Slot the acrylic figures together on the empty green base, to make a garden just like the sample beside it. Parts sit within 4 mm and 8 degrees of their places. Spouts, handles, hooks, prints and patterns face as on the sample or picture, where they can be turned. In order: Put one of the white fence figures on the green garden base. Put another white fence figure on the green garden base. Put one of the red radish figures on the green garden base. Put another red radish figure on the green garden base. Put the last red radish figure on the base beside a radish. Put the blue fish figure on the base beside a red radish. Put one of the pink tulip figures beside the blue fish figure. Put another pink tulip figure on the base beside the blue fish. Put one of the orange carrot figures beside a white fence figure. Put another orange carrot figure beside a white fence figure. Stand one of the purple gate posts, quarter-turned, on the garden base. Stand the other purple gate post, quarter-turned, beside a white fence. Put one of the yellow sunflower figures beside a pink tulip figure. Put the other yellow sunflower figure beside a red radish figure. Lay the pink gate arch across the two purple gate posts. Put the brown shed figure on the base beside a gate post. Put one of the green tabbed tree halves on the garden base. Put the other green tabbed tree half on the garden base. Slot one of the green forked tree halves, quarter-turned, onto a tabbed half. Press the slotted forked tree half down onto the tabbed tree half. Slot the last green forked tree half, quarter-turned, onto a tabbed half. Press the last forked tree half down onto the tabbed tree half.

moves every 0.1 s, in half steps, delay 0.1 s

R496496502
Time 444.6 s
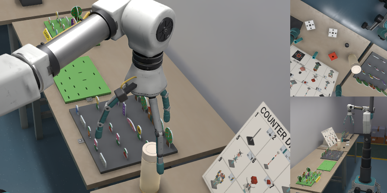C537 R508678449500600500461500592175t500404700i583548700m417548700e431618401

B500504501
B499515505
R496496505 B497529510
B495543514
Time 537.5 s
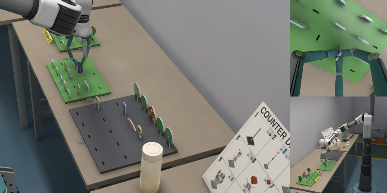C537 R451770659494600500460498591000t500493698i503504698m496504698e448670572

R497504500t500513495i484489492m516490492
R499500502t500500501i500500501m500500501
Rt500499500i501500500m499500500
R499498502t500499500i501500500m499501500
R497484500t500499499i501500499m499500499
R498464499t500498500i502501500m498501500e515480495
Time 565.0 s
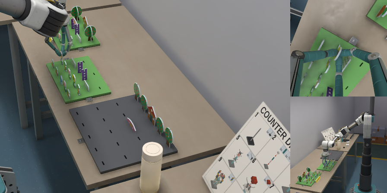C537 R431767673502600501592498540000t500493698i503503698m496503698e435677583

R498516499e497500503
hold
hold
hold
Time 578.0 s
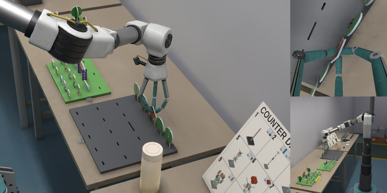C537 R523765585500600500591500540006t500491700i508505700m492505700e459662525

R496462502m505496500
R495430506t500506498i492495497m506496497
R487406515t500518493i479487491m518489490
R470394532t500527487i469482483m529483482e514458480
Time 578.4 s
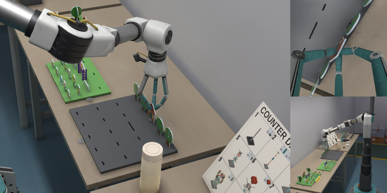C537 R523760586500600500591499540003t500490700i507504699m495503700e460660523

R453398555t500529486i468481481m532481480e515460495
R435418576t500527488i467480481m531480481
R423444592t500525489m532480480
R414470603
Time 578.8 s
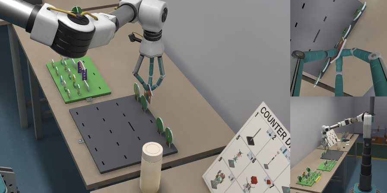C537 R516743595501600500591499540000t500493698i504504698m496503699e462653522

R413488607
R410502608
R410508608e498518567
R410512608e495518570
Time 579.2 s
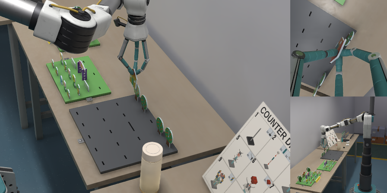C537 R502742612501600500591499540000t500493698i504503698m496503699e462656531

R413512607e493518576
R413516607501502498500e488522579
R412518606
R412524606
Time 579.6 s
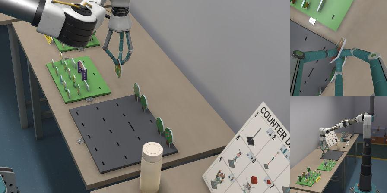C537 R488744630501600500592499540000t500493698i504503698m496503699e460660544

R413528604
R416538601
R421546595501500498500
R434552580e463526577
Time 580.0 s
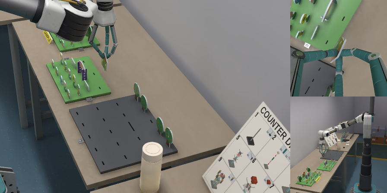C537 R474750647501600500592499540000t500493698i504503698m496503699e455665559

R448558561
R467552538
R482542518
R491524508
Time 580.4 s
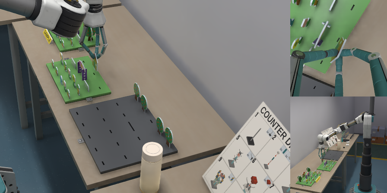C537 R466759657501600500592499540000t500493698i504503698m497503699e450669568

hold
hold
hold
R499498502
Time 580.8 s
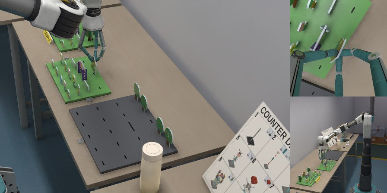C537 R466762657501600501592498540000t500493698i504503698m496503699e449669568

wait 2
R497498500
R500502500
R500504500
R500508500
R497510500
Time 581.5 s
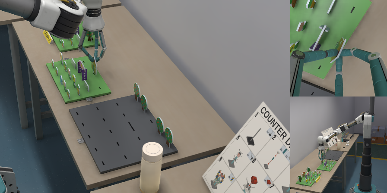C537 R466762657501600501592498540000t500493698i504503698m496503699e449670568

R497512500
R497512500
R497510500
R497512500
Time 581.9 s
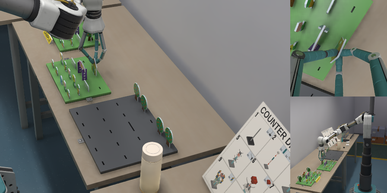C537 R466764657501600501592498540000t500493698i504503698m497503699e448670569

R498514499
R498514499
hold
hold
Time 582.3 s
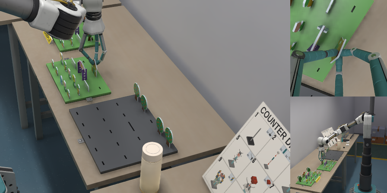C537 R466766657502600501592498540000t500493698i504503698m497503699e448671569

hold
R497504500t500513495i483489492m517490492
R497502500t500501500i500500501m500500501
Rt500499500i501500500m499500500
R497498500t500499500i501500500m499500500
R497484500t500499499i501500499m499500499
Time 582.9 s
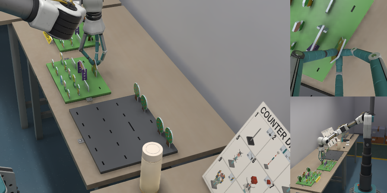C537 R467766657502600501592498540003t500491698i505505699m495505700e448671569

R500462497t500498500i502501500m498501500
R513434488t500494500i506503500m493503499
R530416471t500493501i507503501m493503500e538460464
R557420446t500496501e544456446
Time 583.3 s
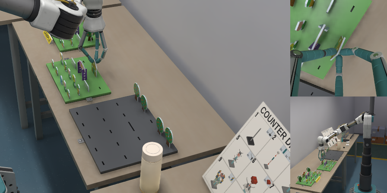C537 R468759656502600501592498540013t500486698i510507699m490507699e451668566

R578440422499500502500t500500501e543462434
R594460409i501500500e536470428
R599476403e530476428
R603484401e525478431
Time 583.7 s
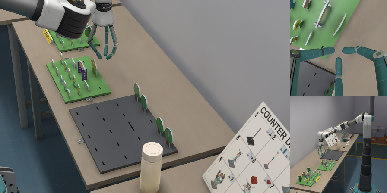C537 R480750644501600501592499540019t500484699i513508699m487508699e458662554

R602492400e519482438
R603502401499500502500e514484446
R601514404
R587540417
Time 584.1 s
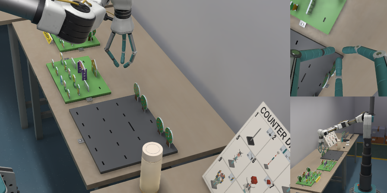C537 R496749630501600500592499540019t500484699i513508699m487508699e460660546

R570566431
R542586457
R520590477
R505576494
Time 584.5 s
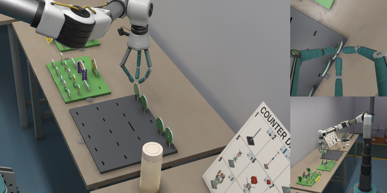C537 R509759617499600500592500540019t500484699i513508699m487508699e459662543

R498556499
R497530500
hold
R497502500
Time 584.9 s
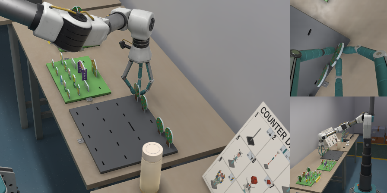C537 R509770617500600500592500540019t500484699i513508699m487508699e456667547

hold
hold
R497498500t500502500i498498500m502499500
R496500499t500505500i496497500m504498500
Rm504497500
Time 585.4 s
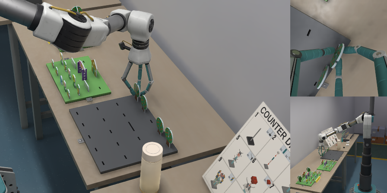C537 R509770617500600500592500540014t500487699i511506699m489507699e456667547

Rt500505500i496498500m504497500
R497498500t500505500i496498500m504498500
R497496500t500505500i496498500m504498500
R497482500t500499500i500499500m504497500
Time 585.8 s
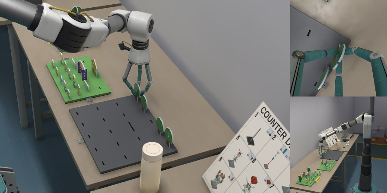C537 R509770616500600500592500540006t500491700i508505700m492505700e456667547

R496464502m505496500
R488434511t500503499i498498499m501498499e516470485
R476412524t500516495i485491494m512493494e520462486
R454406547t500525489i473484486m524486486e517464499
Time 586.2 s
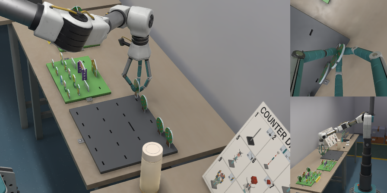C537 R508762618500600500592500540002t500492700i506504699m495504699e458664544

R436418569t500530486i466479480m533479480e510474516
R417438587
R411454598i468478481m531478481
R406470601498498499500t500527488m530478481
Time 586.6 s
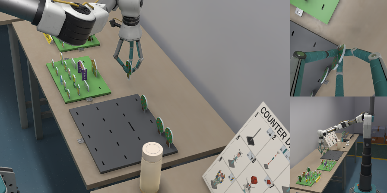C537 R499752628500600500592500540000t500494698i505504699m497505699e460660546

R403480604
R403488604501500498500e480508575
R403494604i469477480m530477481e475508579
R403500604e471508583
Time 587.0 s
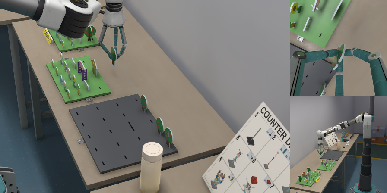C537 R482749647501600500592499540000t500494699i504504699m497504699e456662560

R403506604e463512589
R404514602e456514591
R407522602501500498500e446516593
R409536596e440518594
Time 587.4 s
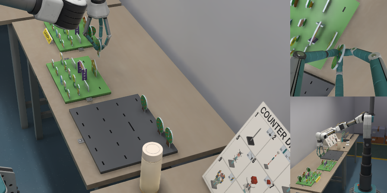C537 R468750662501600500592499540000t500494699i505504699m497504699e452663571

R416552589
R433564569i469476480m529477481
R454568550
R472560526
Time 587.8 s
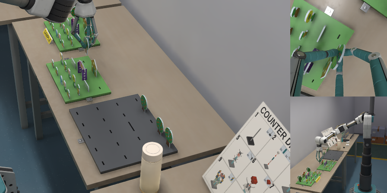C537 R456759676501600500592499540000t500494699i505504699m497504699e441667586

R487546512
R493528505
R497512500501500498500
Ri470475480m528476481
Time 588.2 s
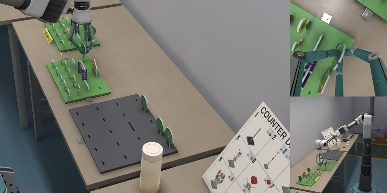C537 R453767679501600501592498540000t500494699i505504699m497504699e435670591

R497498500
hold
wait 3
R497500500500504500500
R497502500499506502500i471475480m527476482
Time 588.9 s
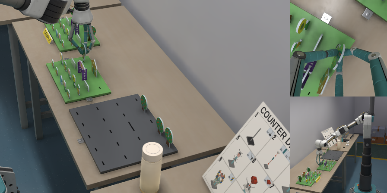C537 R454767679502600501592498540000t500493699i505503699m497504698e435670591

R497506500499506502500
R497506500
R497508500
R498510499
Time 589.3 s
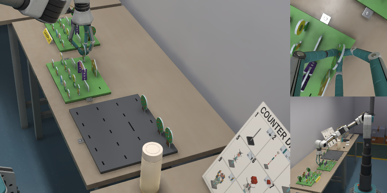C537 R453769679501600500593499537000t500493699i505503698m497503698e433671592

R497512500
R497512500
R497514500
R498514499t500528487i472475481m526476483
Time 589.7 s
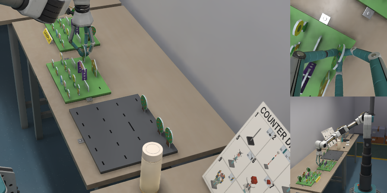C537 R453770679501600501593499537000t500493699i505503698m497503698e432671593

R497512497
hold
hold
R497504500t500515494i486487492m513488493
R500502500t500500501i500500501m500500501
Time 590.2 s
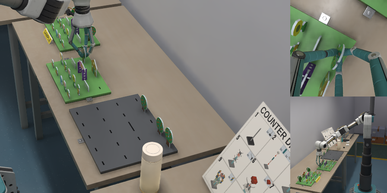C537 R454771679501600501593499537000t500492699i505502698m497503698e432672593

Rt500499500i501500500m499500500
R498498499t500499500i501501500m499501500
R497484500t500499499i501501499m498501499
R497460500t500498500i502501500m498501500
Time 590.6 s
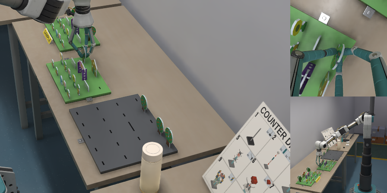C537 R454771679501600500593499537005t500489699i507504699m495504699e432672593

R498424499t500494500i506503500m492504500e537470484
R503396490e553462472
R521394463t500498500e568460448
R543408431i502501501m498500501
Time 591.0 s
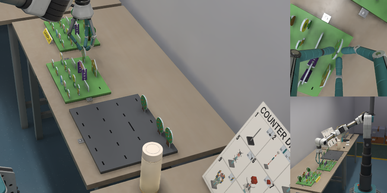C537 R455757677502600501593498537018t500484699i512507699m487508699e440667587

R562430403
R572450388
R578466382
R579474381499498502500e551484391
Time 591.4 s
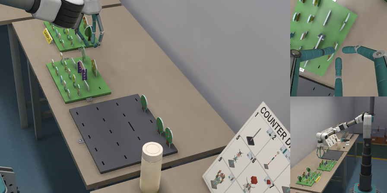C537 R466748661501600501593498537019t500484699i514508700m486508700e452664569

R577482379e544482393
R577484379e539480394
R577488379
R579490378
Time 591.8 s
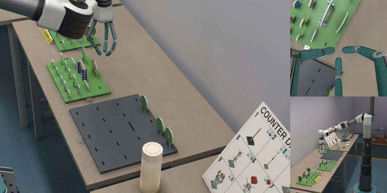C537 R478745643501600501593499538019t500484699i514508700m486508700e457662555

R579492378
R579494378
R577494379497498500500e510478411
R580496379e506476416
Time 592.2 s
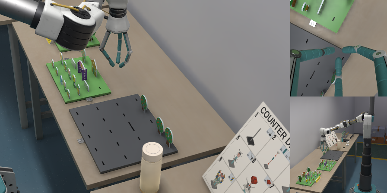C537 R491744623501600501593499538019t500484699i514508700m486508700e461660538

R580496379e504476422
R580498379e500480426
R579500378e496482428
R577502379
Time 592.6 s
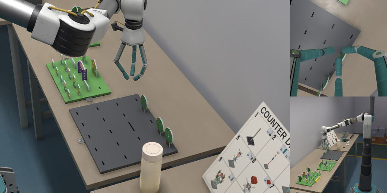C537 R505744603501600500592500539019t500484699i514508700m486508700e461656524

R577504379500498500500
R579506378
R579508378
R579512381
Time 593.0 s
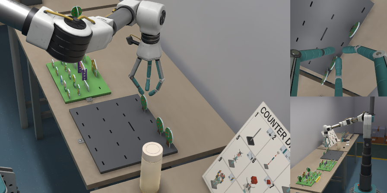C537 R520746580500600500592500540019t500484699i514508700m486508700e460653512

R579520381e495492478
R575530385
R566550399
R553572417
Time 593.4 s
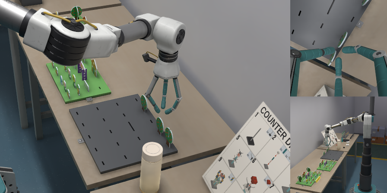C537 R533751561500600500592500539019t500484699i514508700m486508700e459653509

R532590448498498499500
R513592472
R501576493
R496556499
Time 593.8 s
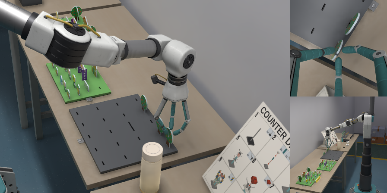C537 R537766554500600500592500540019t500484699i514508700m486508700e459660516

R496530502
hold
hold
hold
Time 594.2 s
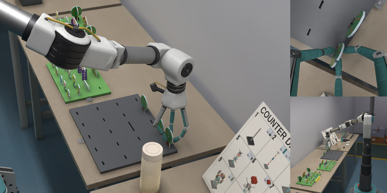C537 R537770554500600500592500540019t500484699i514508700m486508700e458662519

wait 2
R496498499t500502500i497499500m503499500
Rt500504500i495497500m505497500
R496500499t500504500
R494498500t500504500i495497500m505497500
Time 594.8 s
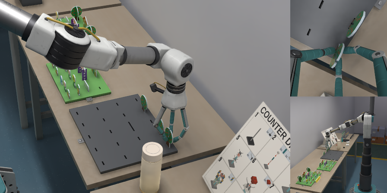C537 R537770554500600500592500540013t500487699i511506700m489506700e458662519

Rt500504500i495497500m505497500
R494494500t500504500i495497500m505497500
R496480499t500501500i498499499m502499499
R496458502t500511496i486492493m514492493
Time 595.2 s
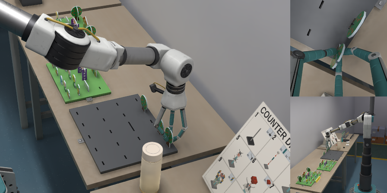C537 R537771554500600500592500540004t500490700i506504700m494504700e458662519

R491422508t500521490i474484485m526484485e507462464
R482396518t500528486i466480479m534480479
R463388540i467480480m533480480
R444396565t500525489
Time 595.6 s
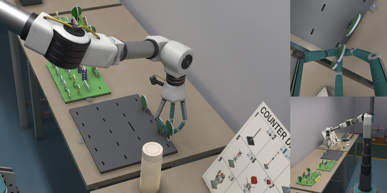C537 R536761555501600500592500540000t500493698i504503698m496503698e459657513

R426424589
R414450603e501490496
R408478611e502502513
R405494614502500501500e503510524
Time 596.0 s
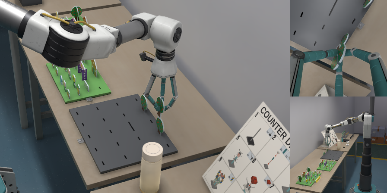C537 R526747567501600500592499540000t500493698i504504698m496504698e459652507

R404504615e503518534
R405508616e503524542
R404512615e502526549
R404514615501500498500e503528555
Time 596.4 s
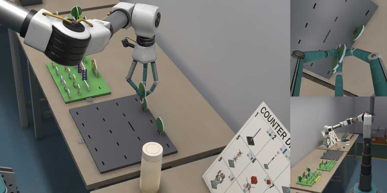C537 R511747586501600500592499540000t500493698i504504698m496504698e459654512

R405516614
R407518615
R407520615
R408526613
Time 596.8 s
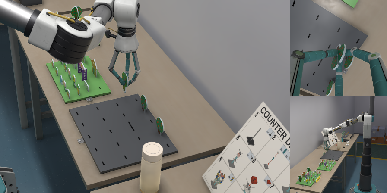C537 R494751607501600500592499540000t500493698i504504698m496504698e460661525

R408534611e488536585
R410544605e484536586
R425552591
R439558571501500498500
